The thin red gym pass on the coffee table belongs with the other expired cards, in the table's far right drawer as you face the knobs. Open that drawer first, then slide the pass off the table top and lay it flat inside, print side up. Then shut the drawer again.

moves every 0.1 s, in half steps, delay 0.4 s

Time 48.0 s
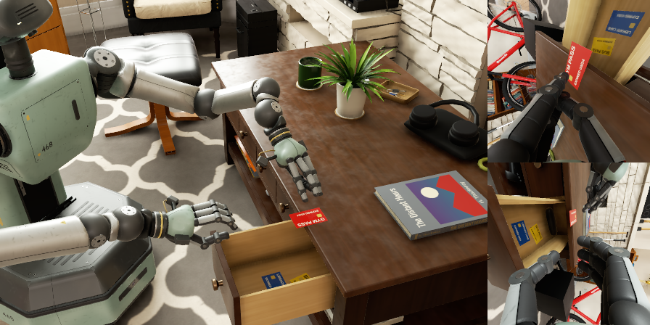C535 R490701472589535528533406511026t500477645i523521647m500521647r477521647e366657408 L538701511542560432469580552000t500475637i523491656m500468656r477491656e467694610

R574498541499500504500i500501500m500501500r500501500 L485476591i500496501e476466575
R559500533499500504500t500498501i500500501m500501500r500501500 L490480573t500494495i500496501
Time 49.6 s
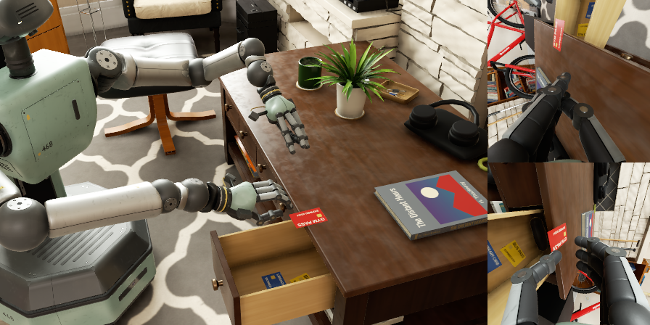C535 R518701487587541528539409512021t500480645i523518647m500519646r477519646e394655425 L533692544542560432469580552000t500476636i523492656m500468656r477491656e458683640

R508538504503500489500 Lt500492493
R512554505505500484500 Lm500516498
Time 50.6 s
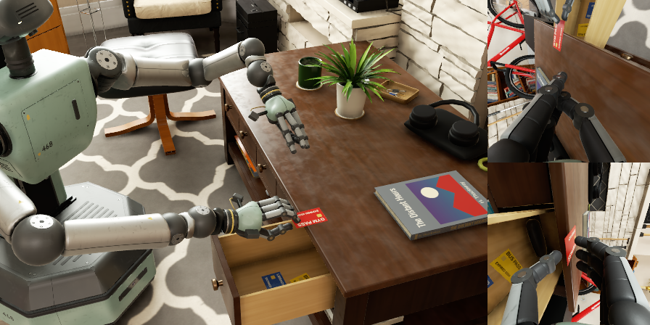C535 R526715489592527529525404508021t500480645i523518647m500519646r477519646e398670431 L533692545542560432469580552000t500476636i523488656m500468656r477491656e458683640

Lt500493494
R498500501499500498500i500499499 Li500498500
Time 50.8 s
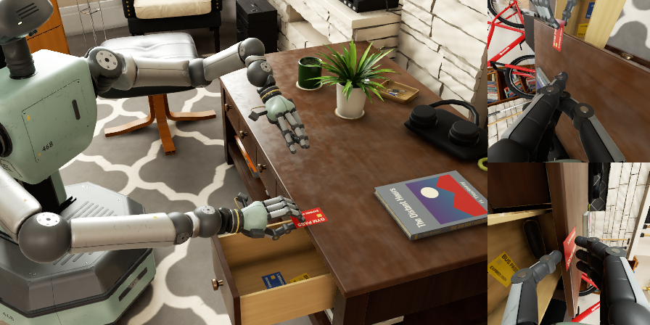C535 R528715490592526529525404508021t500480645i523518647m500519646r477519646e399671433 L533692545542560432469580552000t500476636i523491656m500468656r477491656e458683640

Rt500504500i500495499m500497500r500497500 Lt500492494
Ri500495500m500496501r500496501 Lt500494495i500496501m500514498
Rt500505500 Lt500492494
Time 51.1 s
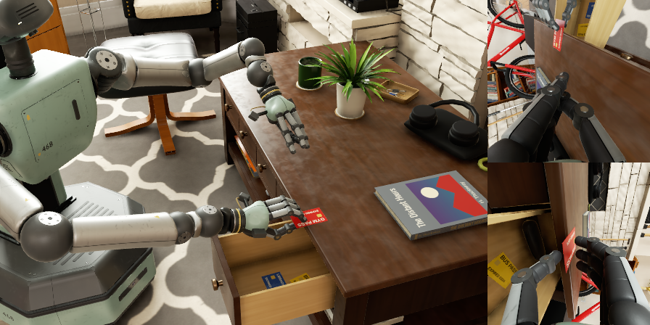C535 R528715490592527529525404507021t500480645i523518647m500519646r477519646e400671433 L533692545542560432469580552000t500476636i523492656m500468656r477491656e458683640

Rt500504500i500496500m500496500r500496500 Lt500494496
Rt500504500i500495500m500494500r500494500 Lt500494495i500496501
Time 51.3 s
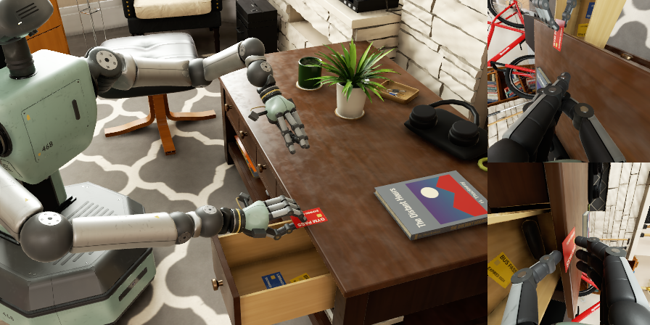C535 R528715490592526529525403508021t500480645i523518646m500519646r477519646e399671433 L533692545542560432469580552000t500476636i523495655m500468656r477491656e458683640

Rt500504500i500495500m500494500r500494500 Lt500495495i500496501m500514499
Rt500504500i500495500m500495500r500495500
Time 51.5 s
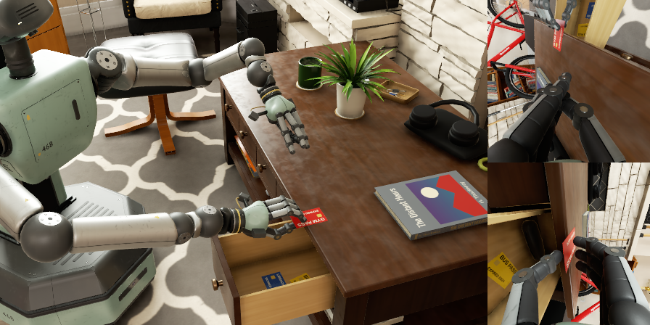C535 R528715490592526529525403508016t500482645i523514646m500516647r477517647e399671433 L533692545542560432469580552000t500475636i523494655m500468656r477491656e458683640

Rt500504500i500495500m500494500r500494500
Rt500504500i500495500m500494500r500494500 Lt500495494i500499500m500514500
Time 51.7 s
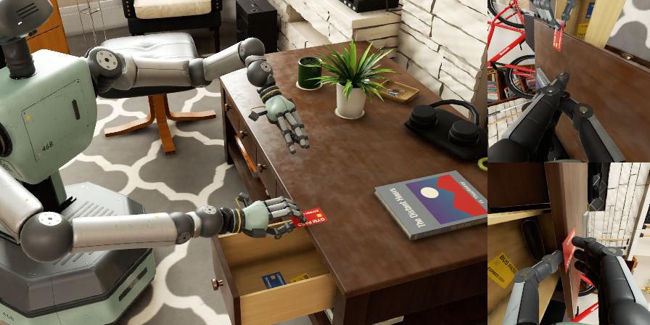C535 R528715490592526529525403508012t500485645i523513647m500515647r477515647e400671433 L533692545542560432469580552000t500475636i523491656m500468656r477491656e458683640

Rt500504500 Li500501500
R483494493t500501499i500499499m500499499r500499499
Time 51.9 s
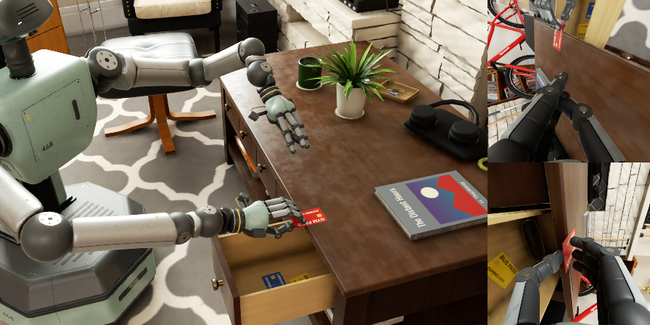C535 R528715490592526529525403508007t500487645i523510647m500511647r477511647e400671433 L533692545542560432469580552000t500475636i523489656m500467656r477491656e458683640

R462482487t500504498i500498499m500499499r500498499 Li500502499
R448474481499500503500t500505497i500498498m500498498r500498498 Lt500491493i500503499m500513498
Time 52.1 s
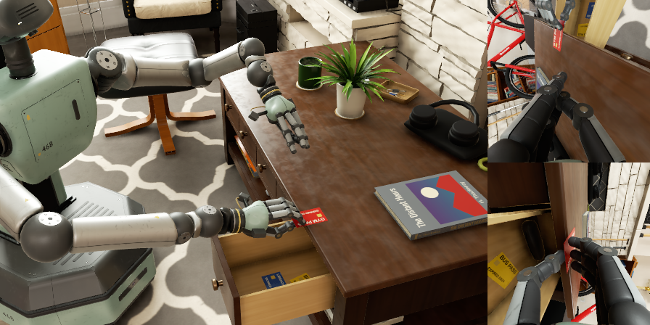C535 R528715490592526529525403508002t500489645i523507647m500508647r477508647e400671433 L533692545542560432469580552000t500475636i523488656m500468656r477491656e458683640

R444472476498500507500t500505498i500497499m500497499r500497499 Lm500515498
R457480472495500516500e473452469 Lt500493495m500513498
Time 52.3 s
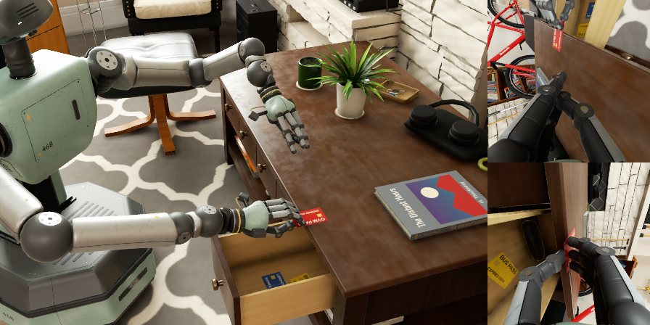C535 R528715490592526529525403508000t500489645i523506647m500506647r477506647e399671432 L533692545542560432469580552000t500476636i523488656m500468657r477491656e458683640

R479490467492500528500e491438486 Lt500493495
R491494465490500535500e507434502 Lt500492493
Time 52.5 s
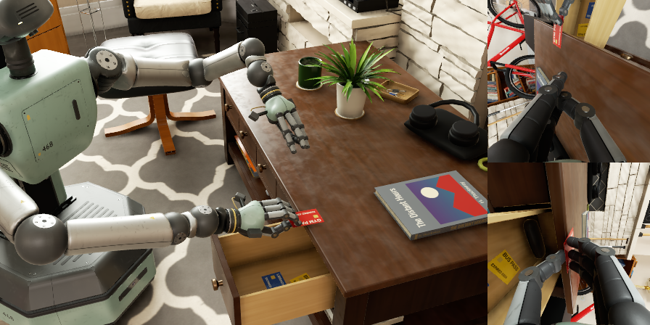C535 R524713489592526529525403508000t500489645i523506647m500506647r477506647e397670430 L533692545542560432469580552000t500477636i523489656m500468657r477491656e458683640

R492496463488500535500e511438509
R493494465488500535500e516438518 Lt500494495m500513499
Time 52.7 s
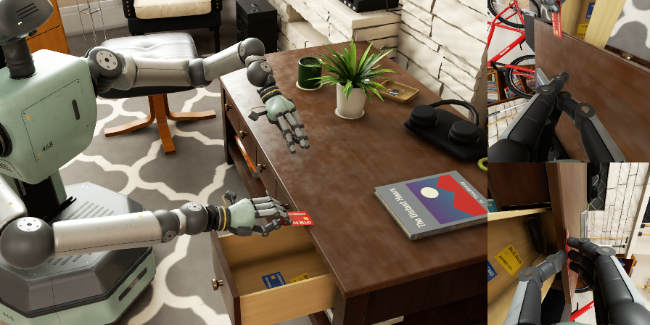C535 R517709485591530528529405509000t500490644i523506646m500506646r477506647e391664423 L533692545542560432469580552000t500476636i523491655m500468656r477491656e458683640

R492498463489502537500 Lt500492493
R500506466489502537500 Lt500493494
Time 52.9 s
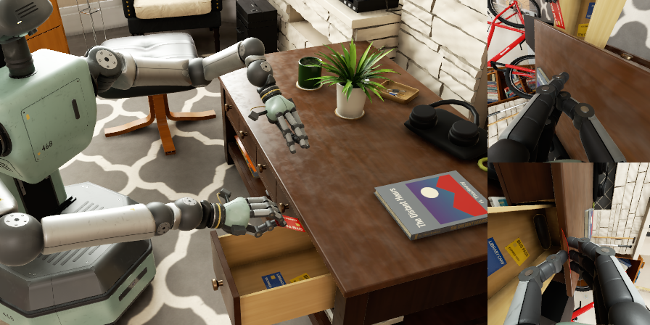C535 R515709482587541527539409512000t500490644i523506647m500506647r477506647e391657423 L533692545542560432469580552000t500476636i523491655m500468656r477491656e458683640

R510516472489500537500 Lt500494495
R525544488491500530500
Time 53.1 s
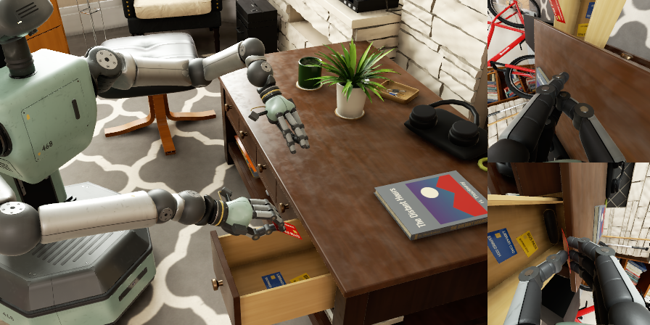C535 R515708478581553525551416516000t500490644i523505647m500506647r477506647e392651424 L533692545542560432469580552000t500475636i523491655m500468656r477491656e458683640

R545570502493502523500 Lt500492494m500514498
R556588511494502519500 Lt500493494
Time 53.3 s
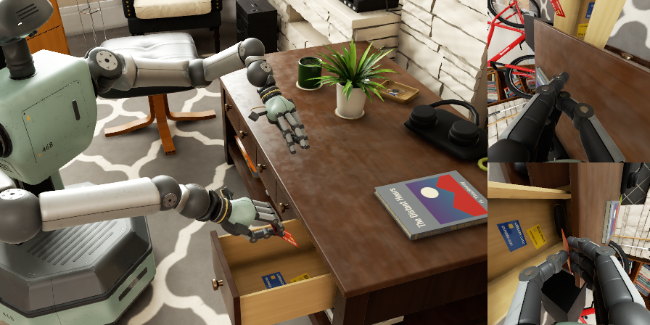C535 R514709474573565522562424519000t500490644i523505647m500506647r477506647e395646428 L533692545542560432469580552000t500475636i523491655m500468656r477491656e458683640

R557586515496500514500e571546622 Lt500493495
R549572514497500509500e557544624
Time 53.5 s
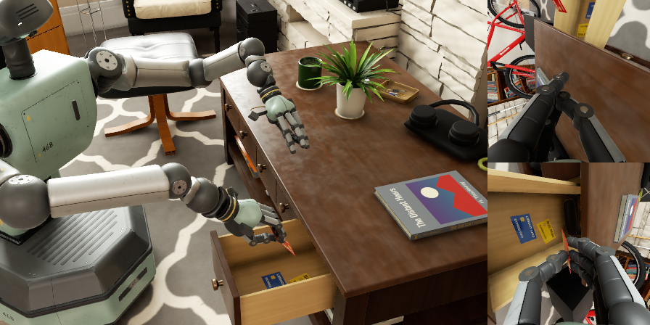C535 R516711471563575519572434522000t500490644i523505647m500506647r477506647e402645435 L533692545542560432469580552000t500475636i523491655m500468656r477491656e458683640

R537550511496500506500 Lt500494495m500514499
R521528508 Lt500494494
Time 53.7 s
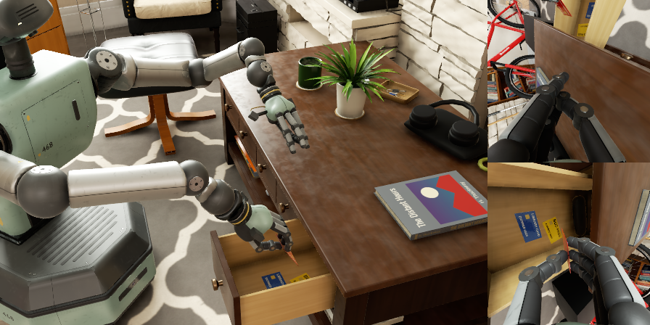C535 R521721472557581517577441523000t500490644i523505647m500506647r477506647e410650447 L533692545542560432469580552000t500475636i523491655m500468656r477491656e458683640

Lm500514500
hold
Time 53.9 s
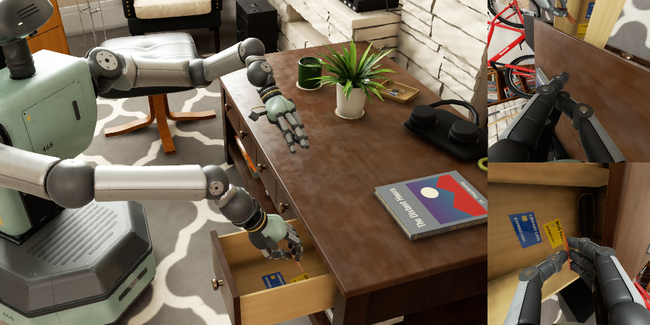C535 R527730473552584517580446524000t500490644i523505647m500506647r477506647e417655460 L533692545542560432469580552000t500475636i523491655m500468656r477491656e458683640

hold
R503518501 Lm500515499
